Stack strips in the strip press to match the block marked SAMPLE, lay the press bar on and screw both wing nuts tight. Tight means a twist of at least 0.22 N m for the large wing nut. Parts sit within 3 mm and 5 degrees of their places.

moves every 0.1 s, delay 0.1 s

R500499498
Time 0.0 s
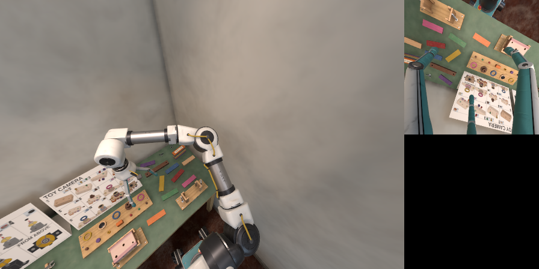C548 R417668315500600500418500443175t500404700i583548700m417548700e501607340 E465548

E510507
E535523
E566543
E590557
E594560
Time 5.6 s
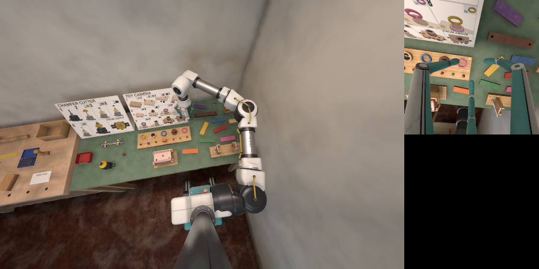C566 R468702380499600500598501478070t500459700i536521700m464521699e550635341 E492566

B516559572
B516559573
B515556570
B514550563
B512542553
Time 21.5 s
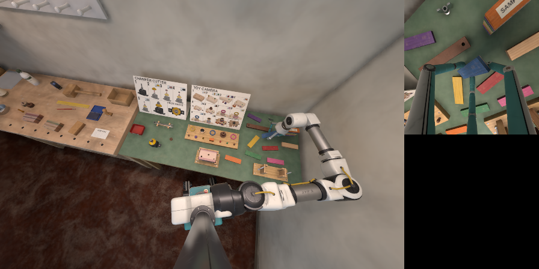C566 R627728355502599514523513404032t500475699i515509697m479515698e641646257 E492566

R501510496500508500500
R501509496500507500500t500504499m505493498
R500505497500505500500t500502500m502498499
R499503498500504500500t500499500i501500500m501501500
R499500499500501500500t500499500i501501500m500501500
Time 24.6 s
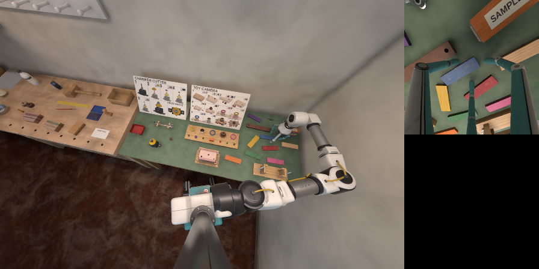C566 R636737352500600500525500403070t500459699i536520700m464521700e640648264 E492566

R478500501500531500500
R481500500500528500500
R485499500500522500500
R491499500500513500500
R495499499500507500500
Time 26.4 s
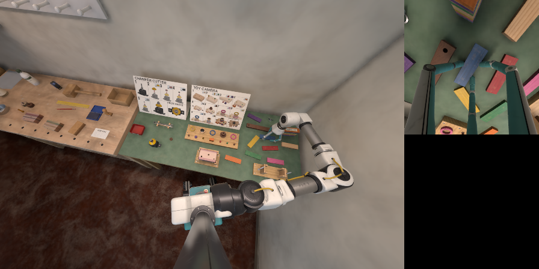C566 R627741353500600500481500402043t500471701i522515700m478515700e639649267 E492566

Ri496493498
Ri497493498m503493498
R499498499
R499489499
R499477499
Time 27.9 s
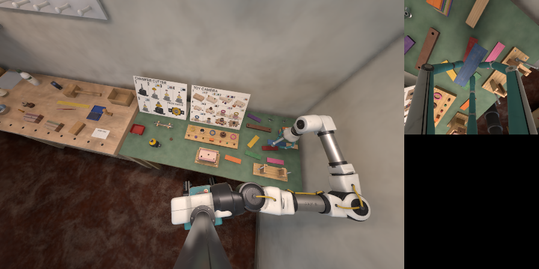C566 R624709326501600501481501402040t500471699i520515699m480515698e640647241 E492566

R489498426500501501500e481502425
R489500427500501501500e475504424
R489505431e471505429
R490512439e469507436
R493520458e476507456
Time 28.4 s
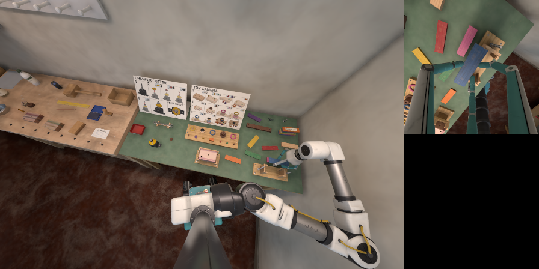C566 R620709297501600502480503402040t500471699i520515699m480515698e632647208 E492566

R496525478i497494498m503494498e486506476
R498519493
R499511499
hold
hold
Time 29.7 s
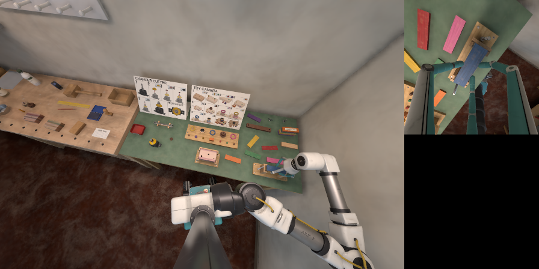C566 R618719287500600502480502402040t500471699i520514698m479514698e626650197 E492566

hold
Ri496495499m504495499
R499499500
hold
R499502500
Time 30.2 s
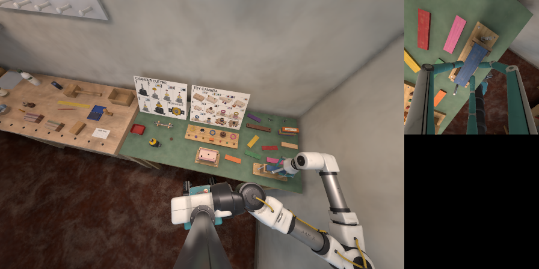C566 R618719287500600502480502402040t500471699i520514698m480515698e626650197 E492566

R498508500500501499500
R497515500
R497521500e499506498
R498527500
R499534500
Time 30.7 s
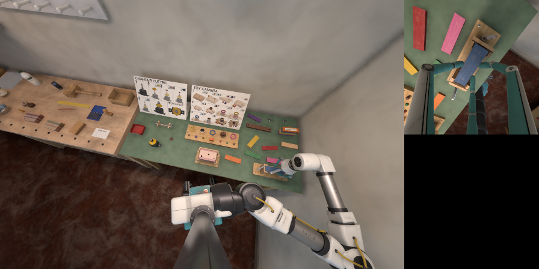C566 R618724287501600502479502402039t500471699i520515698m480515698e626649197 E492566

R500534501
R499530501e502507503
R499521501t500504499i499497499m502497499
R499511501t500501500i501500500m501500500
R499504500t500499500i501500500m499500500
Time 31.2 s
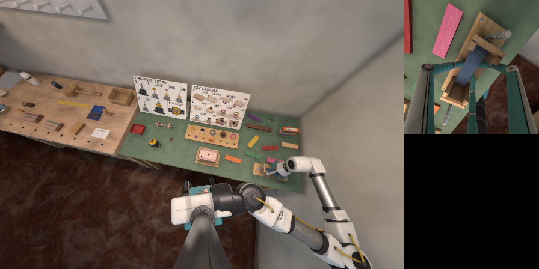C566 R618737287501600502479502402040t500471699i520515698m481515698e626652198 E492566

Rt500498500i501500500m498500500
Rt500497500i502500500m497500500
Rt500497500i503501500m496501500
R499499501t500492500i511504501m488504501
Rt500491500i514505501m483506501
Ri512504501m485505501
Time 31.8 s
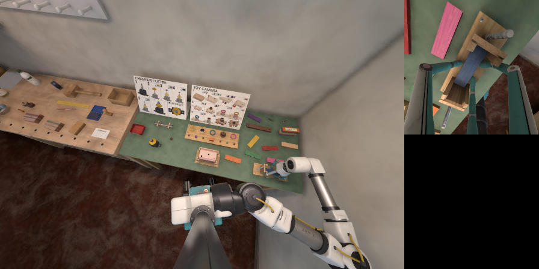C566 R618737287501600502479502402050t500466699i524517698m476517698e626652198 E492566

Ri509503501m489504501
Ri506501501m493502501
R499495500i506501501
R499486500
R500471501m498499500e499496497
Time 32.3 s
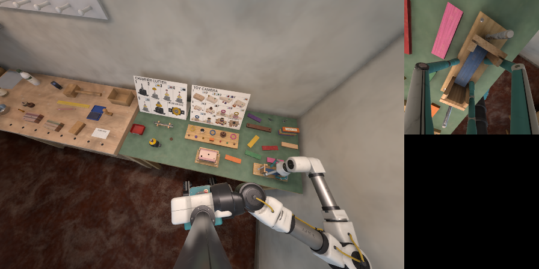C566 R618737287501600502479502402072t500459699i535521699m462522699e626652198 E492566

R500455502m500498500e500495499
R503443507i501498499m501498500e503494503
R508438514i500497499m502497500e509490514
R517447527i500495499m502497500e517491530
R528465540498498501500i499497500m504499500e524492544
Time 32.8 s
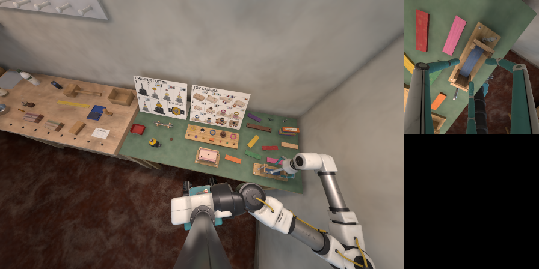C566 R620718289501600502479502402075t500459699i538522699m460522700e627649199 E492566

R531496544i498500500e523495546
R528527540e518500541
R519548529e511502527
R511557516i499500500e506505517
R504555506e503504510
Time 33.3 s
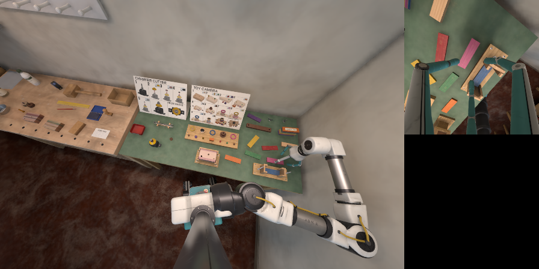C566 R631720305499600500480500402071t500459699i537521699m464521700e635649215 E492566

R501545502e502504506
R499530499e501502504
R499516499e500504501
R498507499e500502502
Re500501501
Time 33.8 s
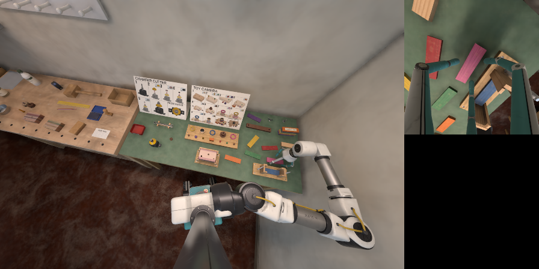C566 R632738307500600500480500402070t500459699i536521699m464521700e636649218 E492566

hold
hold
hold
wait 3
R500498499
hold
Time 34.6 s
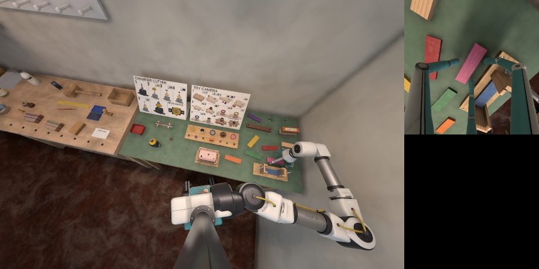C566 R632738306500600501480500402070t500459699i536521699m464521700e636649218 E492566

hold
hold
R498505499499499500500t500502500i498499500m503499499
R498511498t500508500i493496500m508496499
R499512498t500512500i490494500m510494500
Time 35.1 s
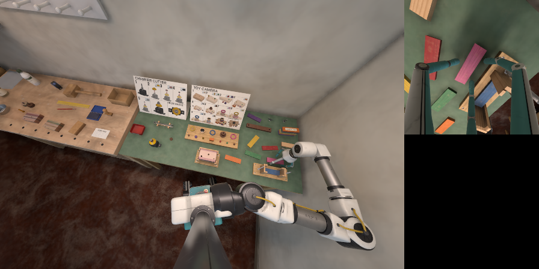C566 R632739306500600500481500402068t500460699i535520699m465520699e636649218 E492566

R499509499t500512500i490494500m510494500
Rt500512500i490494500m510494500
Rt500501500i498499500m501499500
Rt500505498i494496498m504496498
Rt500506497i493494497m505494497
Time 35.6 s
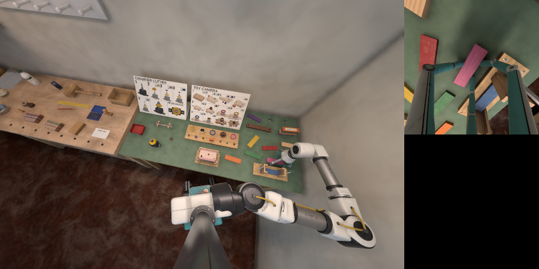C566 R633742306500600500481500402046t500471700i525515700m476516700e636649219 E492566

Rt500510498i492493498m507493498
R499498499i495494499
R499490499t500509499i496494499e499504498
R499479499
R498462500i497493499m503493499
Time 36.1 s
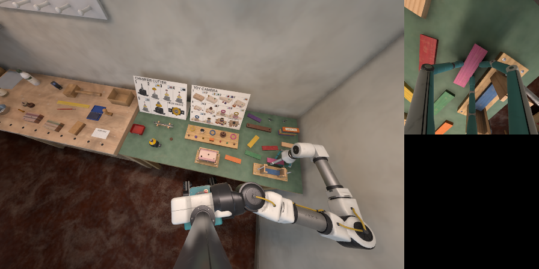C566 R632740305500600500481500402042t500471699i522514699m478514699e636649218 E492566

R497449499
R493439493e497496492
R488437486e495497486
R479444474500501500500e491499477
R471457462501501500500i498493499m502493499e484500464
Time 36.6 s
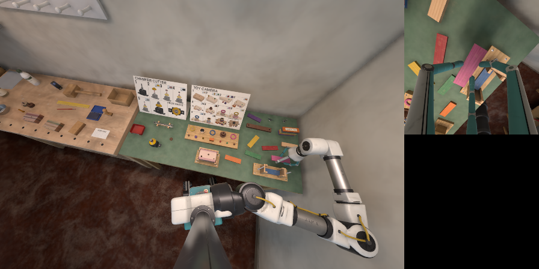C566 R630718303500600500481500402042t500470699i522514699m478514699e634648214 E492566

R467479457501501499500e480503458
R468499457e478506459
R477516471500501500500
R487523485
R495520495
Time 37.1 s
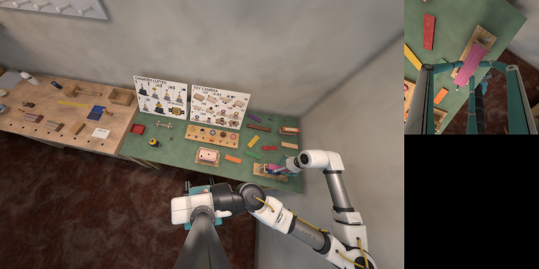C566 R619714288501600502479502402042t500470700i523514699m478514699e627649199 E492566

R498512499
R499504500
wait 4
R499499501
hold
hold
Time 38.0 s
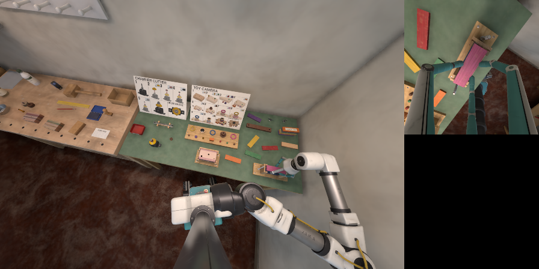C566 R618718287501600501479502402042t500470700i523514699m478514699e626649197 E492566

hold
R499504500
R499510500
R499516500
R499520500e499507497
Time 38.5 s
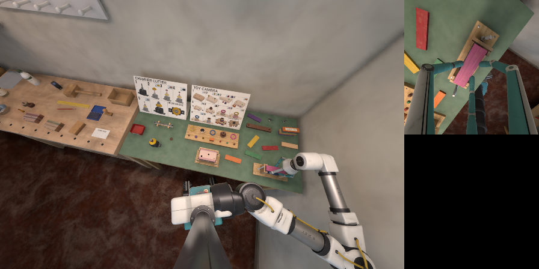C566 R618720287500600501479501402042t500470700i523514699m478514699e626649197 E492566

R499526500
R499530500
R499528500
R499523500t500507498i499495499m501494499
R499514501t500503500i500498500m500498500e501506501
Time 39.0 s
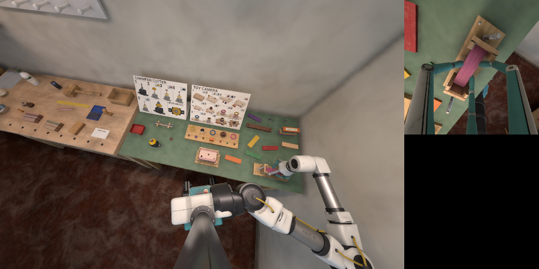C566 R618731286501600501479501402042t500470699i522514699m478514699e626650197 E492566

Rt500499500i501500500m499500500
R499501501t500499500i501501500m499501500
Rt500498500i502501500m498501500
Rt500498500i503501500m497501500
Rt500495500i507503500m493503500
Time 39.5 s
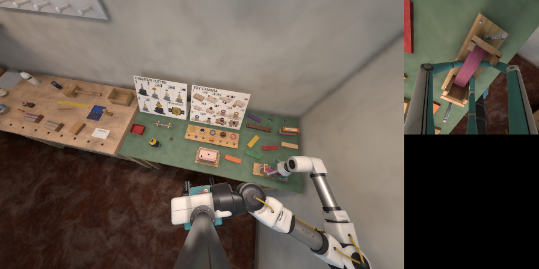C566 R618735287501600501479502402046t500468700i524516699m476516699e626652197 E492566

Rt500490500i512505500m488505500
Rt500492500
Ri506502500
R499497500i503501501
R499488500
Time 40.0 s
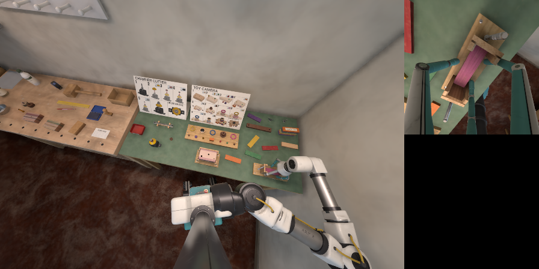C566 R618735287501600501479502402069t500459700i535521699m464521699e626652197 E492566

R498477501
R497460505i501499500e503495504
R495448512e508494512
R491444526500499500500i501498500e517493530
R487450540500495500500i500499500e525492549
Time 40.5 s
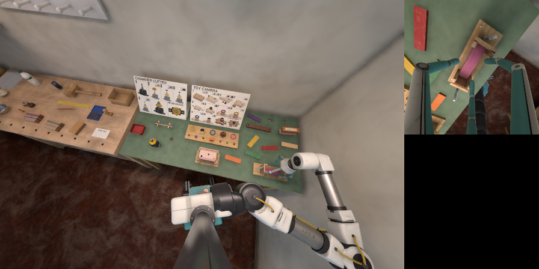C566 R617721289501600502479502402071t500459700i537521700m465521699e627651199 E492566

R483464550499484500500e529494561
R482478554499472500500e527496564
R482490554499464500500i499500500e522497565
R482496554500461500500e516499565
R482498554500460500500
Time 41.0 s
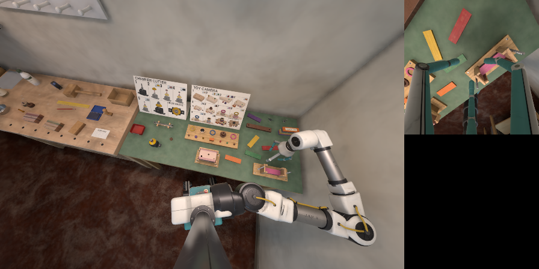C566 R611709310500600501513501401071t500459700i536521700m464521699e638648223 E492566

R482499553500460500500
R482503553500460500500
R482509552500462499500
R483524551500473499500
R484538546500486500500
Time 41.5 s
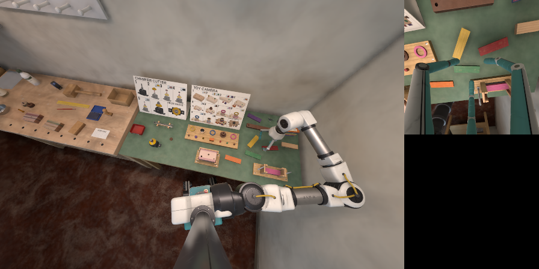C566 R603711334500600500567500425070t500459700i536521700m464521699e641647251 E492566

R488552534501495500500
R493557520
R497552507
R498540501
R498524500
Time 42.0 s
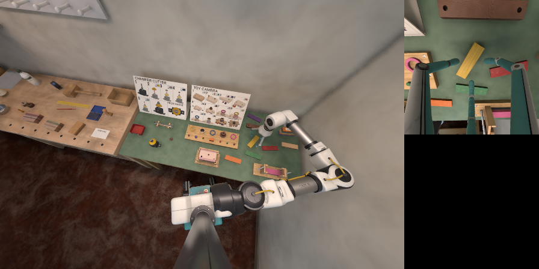C566 R600733345500600499572499431070t500458700i536521700m464521699e639648267 E492566

R499512499
hold
hold
hold
hold
hold
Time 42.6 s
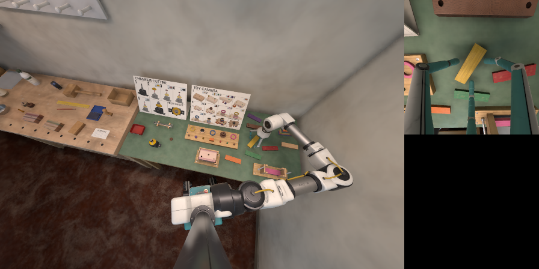C566 R600738346500600500572500431070t500458700i536521700m464521699e639649267 E492566

R499498498
hold
R499498498
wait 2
R499505498500501500500t500506500i495497500m504497501
R500510498t500511500i490494500m509495501
R500512498t500512500i489494500m510494500
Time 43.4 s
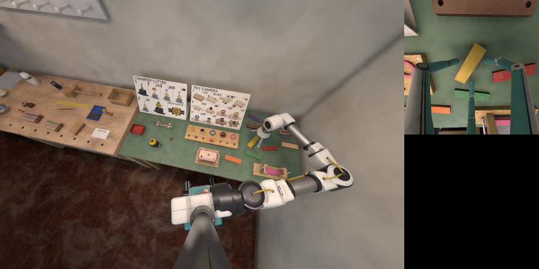C566 R600738345500600500572500431068t500460700i535520700m465520699e639649267 E492566

R500508498t500512500i489494500m511494500
Rt500502499i497498499m503498499
Rt500505498i495496498m506496498
Rt500508497i493494497m506494497
R499500499
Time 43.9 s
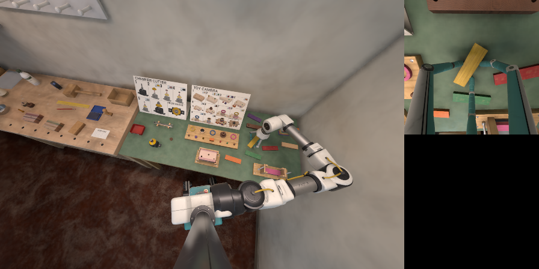C566 R600742345500600500572500430045t500470699i524515699m476515699e639649267 E492566

Rt500509499
R499497499t500508499i496494499m504494499
R499488499i496493499
R499476499
R499459498
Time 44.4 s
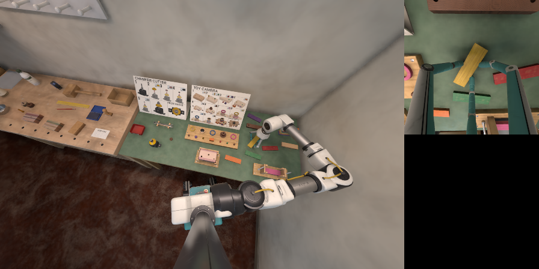C566 R600740345500600500572500430042t500470699i521514699m478514699e639649267 E492566

R499445496i497493499m503493499
R502437487
R505436476500502500500e505496474
R511446461500510500500t500509498i498493499m502494499e505499460
R514460449500519500500e503501448
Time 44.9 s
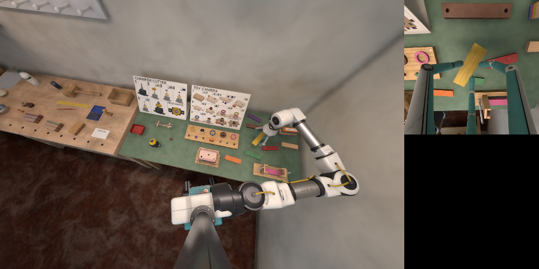C566 R601716340500600501571501429042t500470699i522513699m478513699e640647261 E492566

R517477441500529500500e501503436
R517489437499535500500i498493499m501493499
R517495437500538500500
R517498437500539500500e487503425
R517498437500540501500e481504424
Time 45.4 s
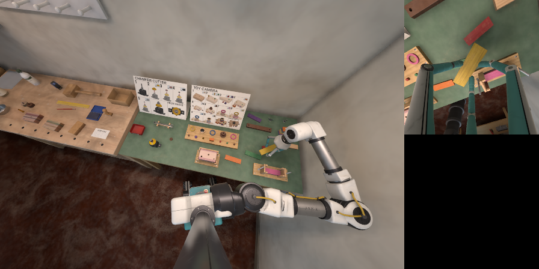C566 R609708315500600501531501405042t500470699i522513699m477513699e640647234 E492566

R517500437500539501500e475504426
R517505440500532501500e470504429
R515511446500524500500e468505435
R510519462499514500500e476505455
R505524479e486506475
